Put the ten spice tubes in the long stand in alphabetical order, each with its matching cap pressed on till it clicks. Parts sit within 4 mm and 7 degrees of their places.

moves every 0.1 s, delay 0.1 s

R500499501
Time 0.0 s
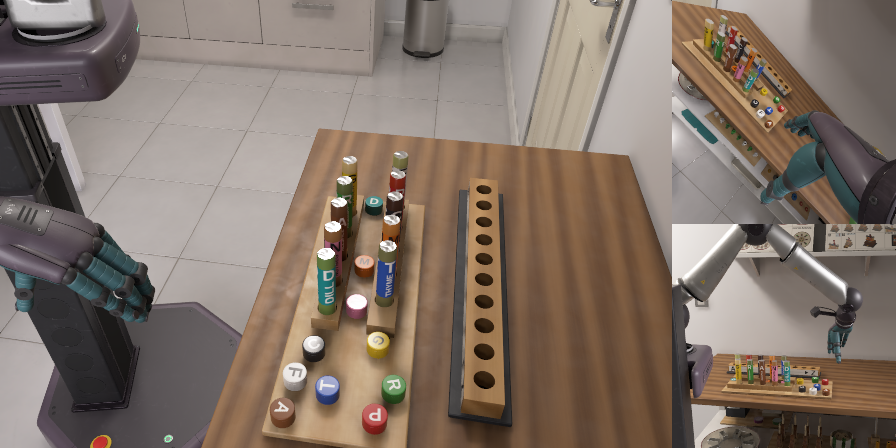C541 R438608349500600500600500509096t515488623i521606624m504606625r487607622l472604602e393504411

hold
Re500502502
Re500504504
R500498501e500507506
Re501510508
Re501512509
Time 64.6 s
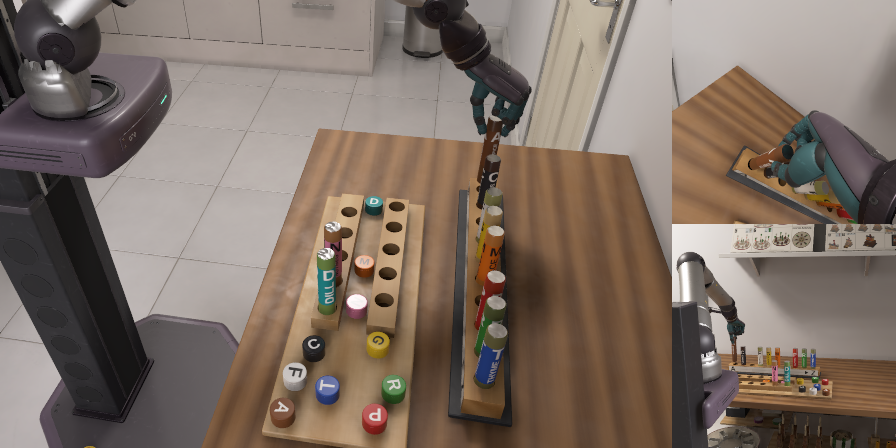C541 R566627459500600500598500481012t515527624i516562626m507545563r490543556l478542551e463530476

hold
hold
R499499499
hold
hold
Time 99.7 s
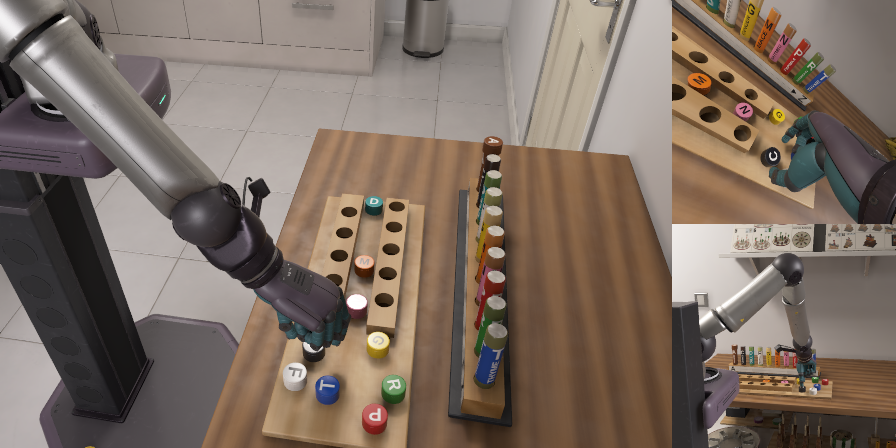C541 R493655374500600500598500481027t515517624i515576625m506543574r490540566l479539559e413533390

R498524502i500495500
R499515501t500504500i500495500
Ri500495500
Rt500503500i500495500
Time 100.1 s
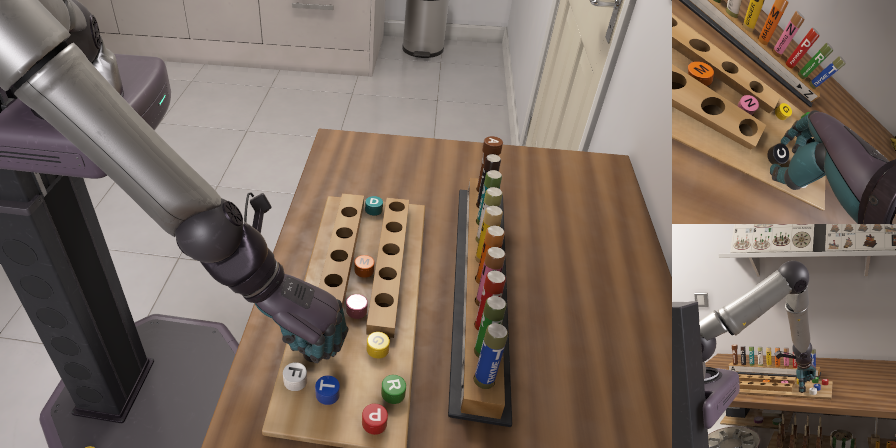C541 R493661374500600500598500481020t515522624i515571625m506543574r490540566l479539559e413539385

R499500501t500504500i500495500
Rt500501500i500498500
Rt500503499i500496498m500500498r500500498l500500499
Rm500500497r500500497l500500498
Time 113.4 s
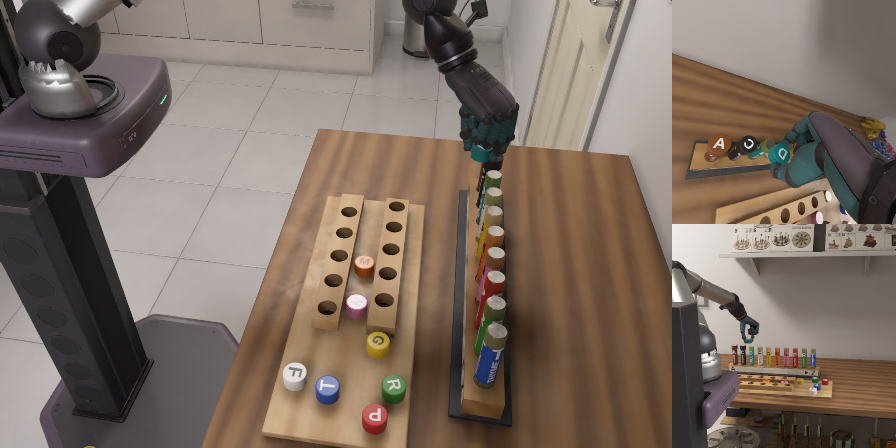C541 R558624438499600499578501437016t515524624i515566626m506544569r490541561l479540555e462538493

R510511495e510502482
R503505498500496499500e504501493
hold
hold
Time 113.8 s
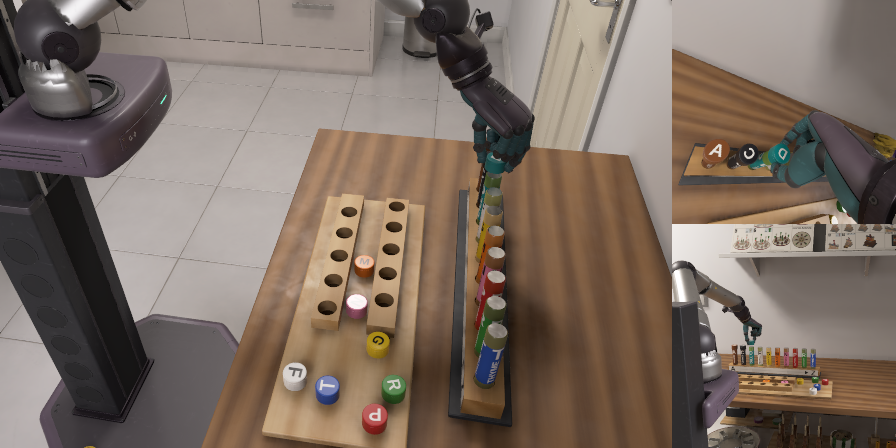C541 R562627436500600500584500446016t515524624i515566626m506544569r490541561l479540555e466538485

hold
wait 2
R498504499
R499508498
R499512498
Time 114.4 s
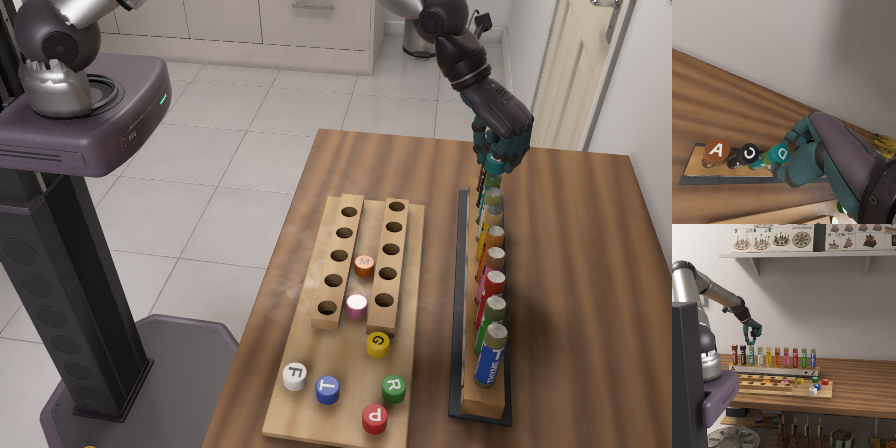C541 R562628436500600500584500446016t515524624i515566626m506544569r490541561l479540555e466538485

R499512498
R498512499
R498511499
R498508499
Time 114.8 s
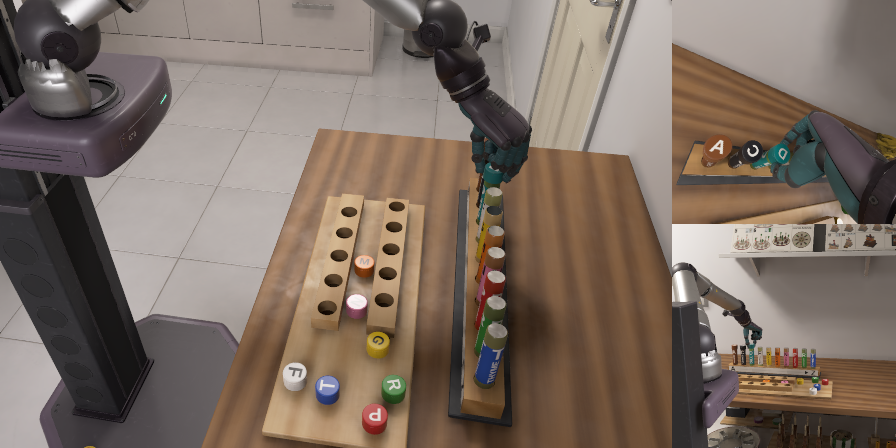C541 R562632436500600500584500446016t515524624i515566626m506544569r490541561l479540555e468540485

R499504499
hold
hold
R499499499t500503499i501497499
R499497499t500500501i500499500
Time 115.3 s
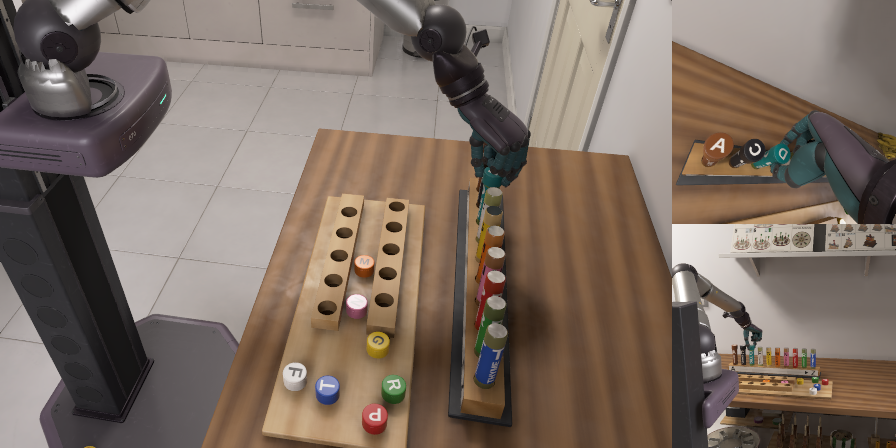C541 R562634436500600500584500446016t515524624i515566626m506544569r490541561l479540555e468541485

R499496499t500498500i500502500
R499493499t500496500i499504500
R500487498t500491499i500512499m500500501r500500501l500500501
R503482496t500493499i500510499m500500502r500499503l500500502
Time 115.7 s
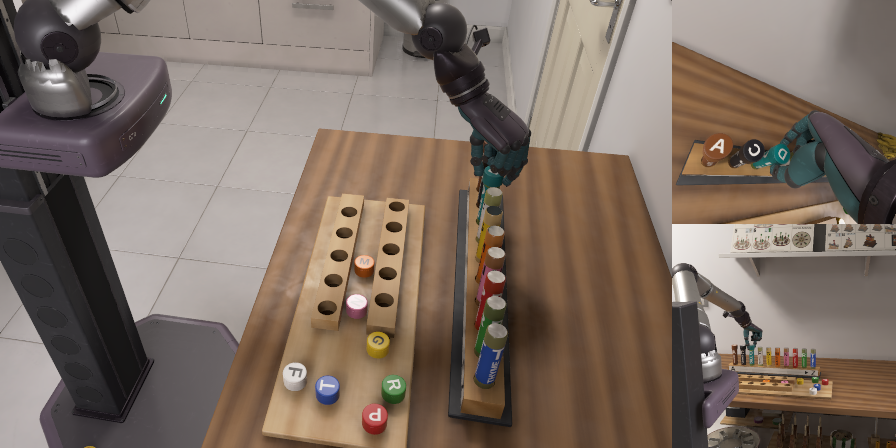C541 R562633436500600500584500446019t515522625i515568626m506544569r490541561l479540555e468540485

R511483490t500498500i500506500m500499503
R518489485i501500500m500500504r500499503l500500502
R517497486i500499500l500500502
R510504491i500499500m500501502r500500502
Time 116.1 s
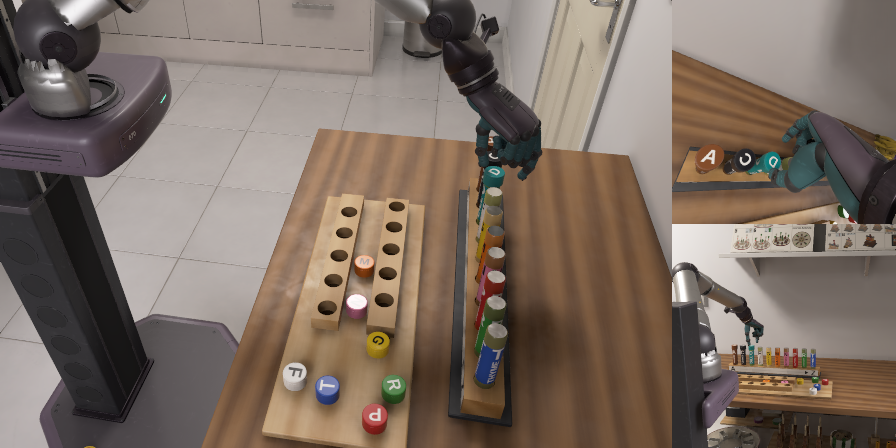C541 R566628433500600500584500446028t515517624i515577626m506543572r491540564l479540557e469540483

R502509497l500499501
R497513499m500500501l500499501
R496516500
R496520499
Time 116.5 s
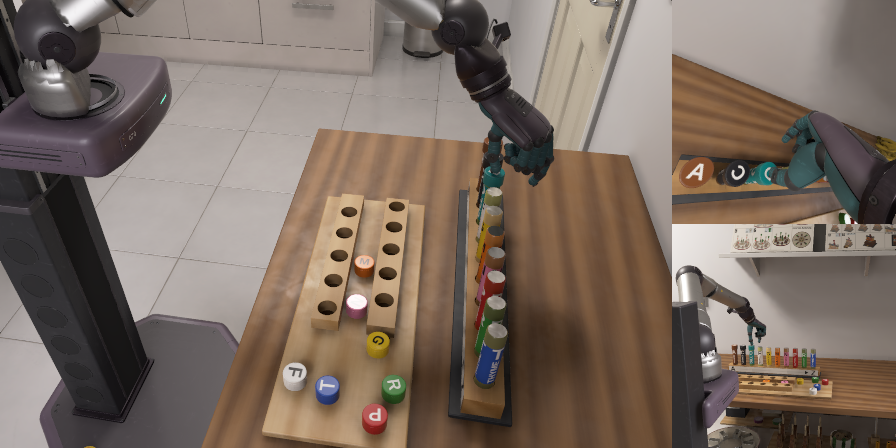C541 R568629432500600500584500446028t515518624i515577626m506544574r491540565l479539559e471542481

R497520499
hold
hold
R498506500
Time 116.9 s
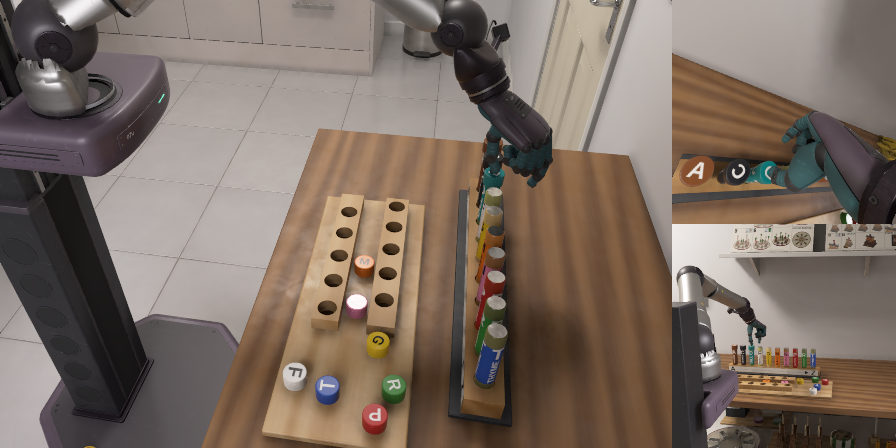C541 R568630432500600501584501446027t515518624i515577626m506543574r491540566l479539559e472543480

R498495498t499499501
R492489492499498499500
R482487484499495498500t499499501
R467488473499492498500
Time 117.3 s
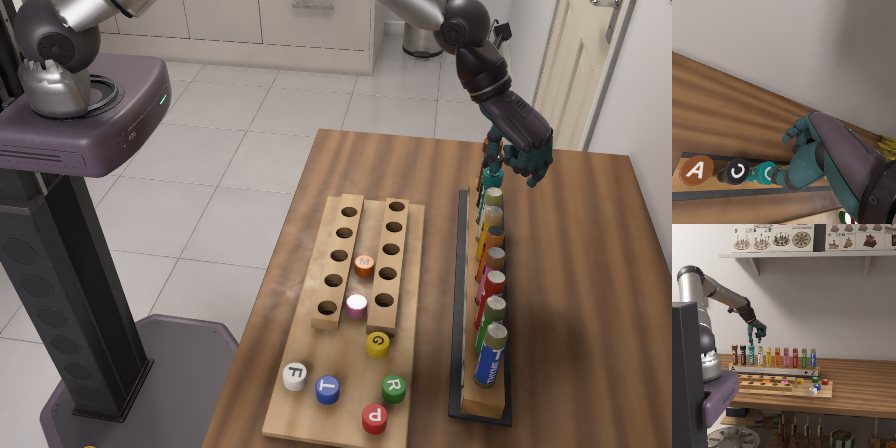C541 R568629431498600501584502446028t515517624i515577626m506543574r491540566l479539559e471542479

R456493465499490499500e478460461
R450499459500488500500t500501500e475460448
R448502457500487500500e472463438
R447504457500486500500
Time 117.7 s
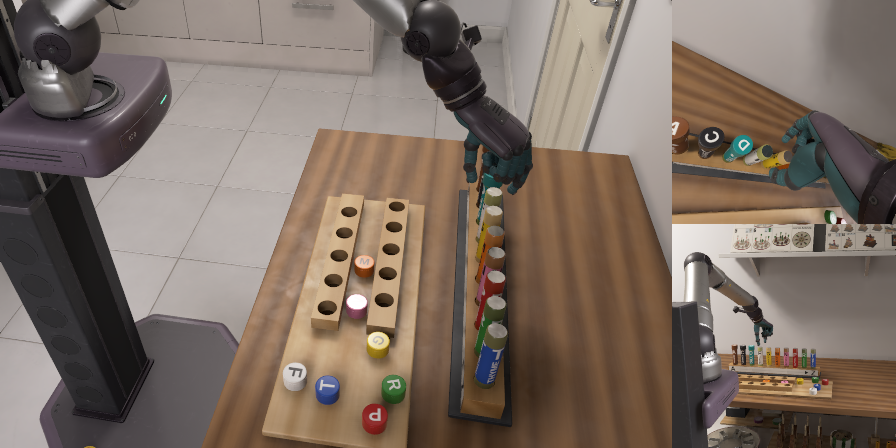C541 R556627421500600500589500455028t514517625i515577626m506543574r491540566l479539559e464529468

R447505457500486500500
R447505458500486500500
R448506457500487500500
R449508458500487500500
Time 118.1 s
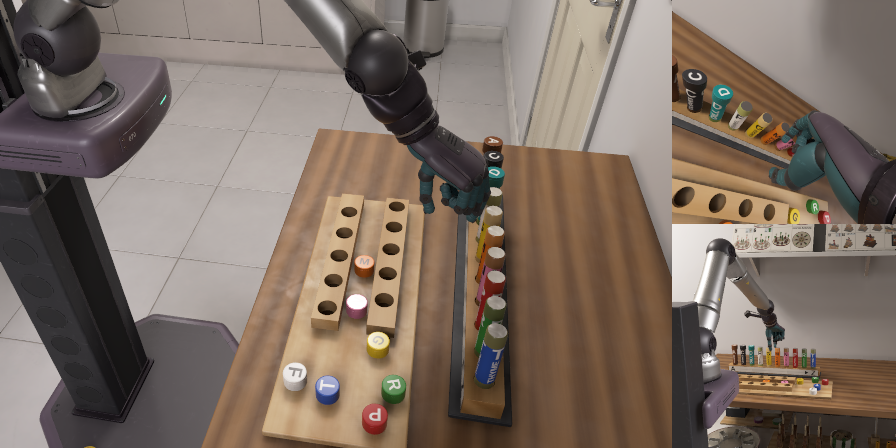C541 R539629406499600500595501470028t515517625i515577626m506543574r491540566l479539559e453519444

R449511458500487500500
R450516459500487500500
R450521459501487499500
R451525460501487500500e462517444
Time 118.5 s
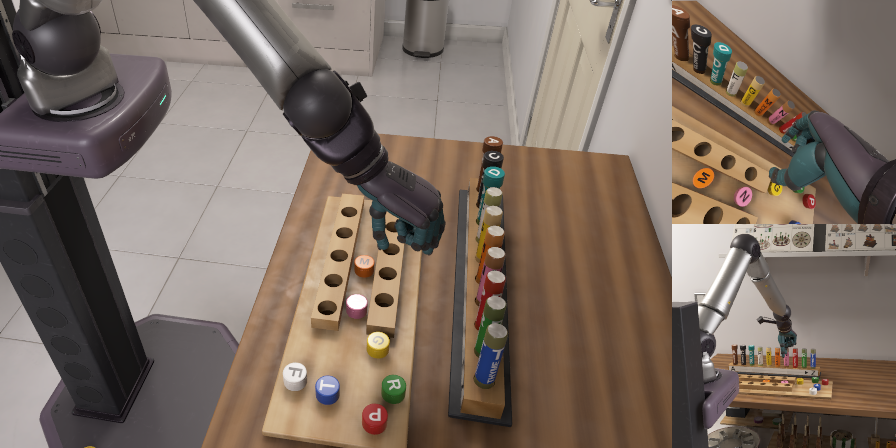C541 R522632392499600500599500484028t515517625i515577626m506543574r491540566l479539559e439518421

R451526460500487500500e465520450
R452527461500486500500e468521456
R452527461500486500500e469523459
R452528462500487500500e470525463
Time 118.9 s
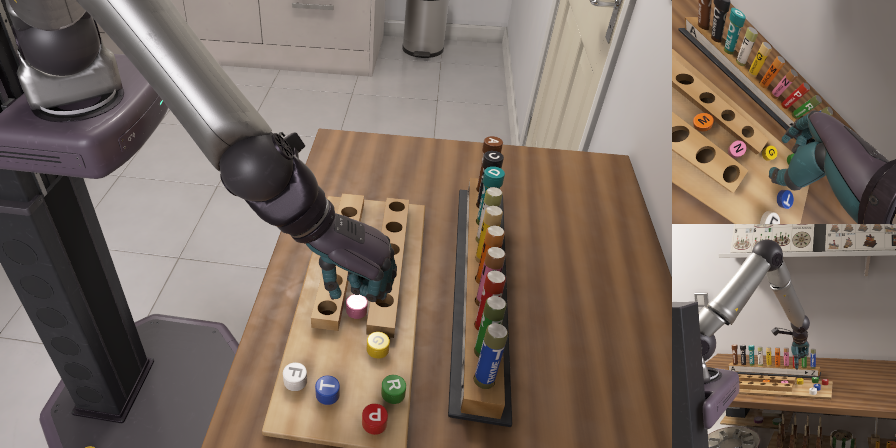C541 R506641379499600500600501500028t515517625i515577626m506543574r491540566l479539559e427524404

R454529464500488500500e473526467
R461527470500489500500e479525473
R471523478500491500500e486521479
R483514487e493514488
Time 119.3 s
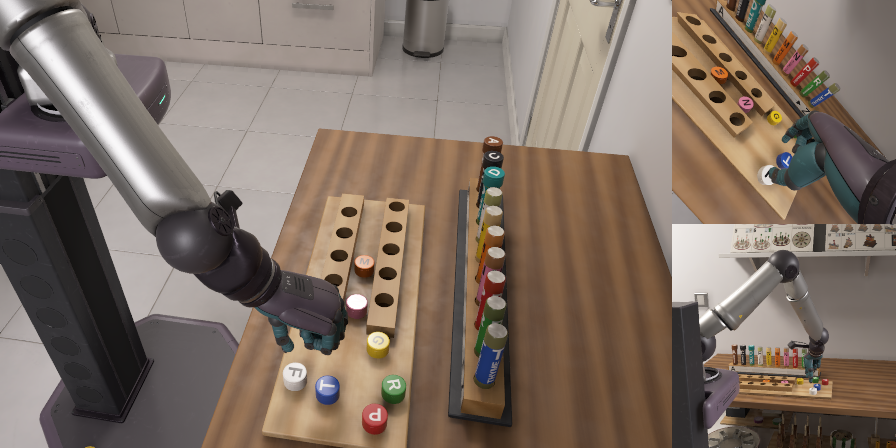C541 R491651366500600500599500514028t515517625i515577626m506543574r491540566l479539559e417532392

Re497507494
R497501499
hold
hold
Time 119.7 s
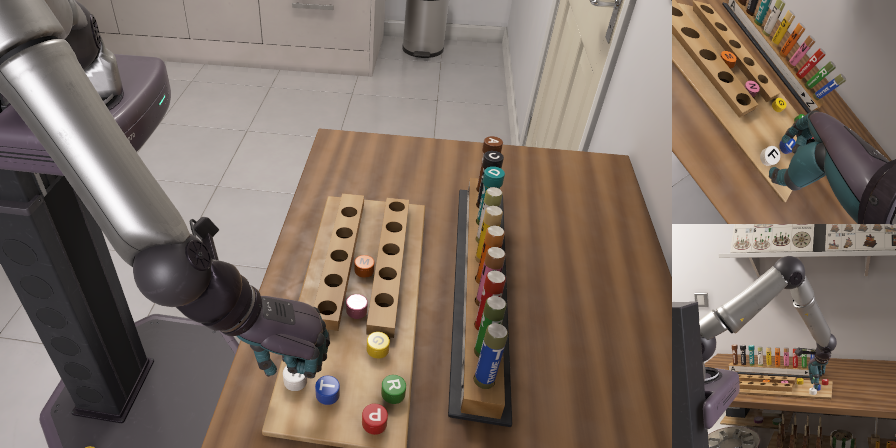C541 R487654363500600500598500519028t515517625i515577626m506543574r491540566l479539559e415536389

hold
hold
R500499503
hold
R500499503
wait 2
